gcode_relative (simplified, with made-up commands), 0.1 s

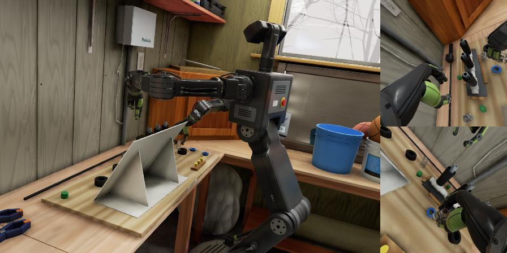R 373 130 124, 0 -1 -100, 85 52 -1, 21, tips 15 27 125, 24 63 125, 6 63 125, -10 41 60, -22 40 55. L 504 314 251, 0 0 -100, -69 72 0, 35, tips 15 -22 124, 23 -71 125, 7 -72 125, -9 -40 66, -22 -39 60. Base. Camera -572 1315 584, 58 -78 -24, -78 -62 12

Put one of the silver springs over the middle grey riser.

T1 G91 G1 X14.0 Y3.1 Z17.5 A0.0 B0.0 C-0.8 S6.6
T1 M100 (ring) -0.4 0.3 -0.9
T1 M100 (little) 0.6 0.6 -1.4
T2 G91 G1 X0.0 Y0.0 Z0.0 A0.0 B0.0 C0.0 S35.2
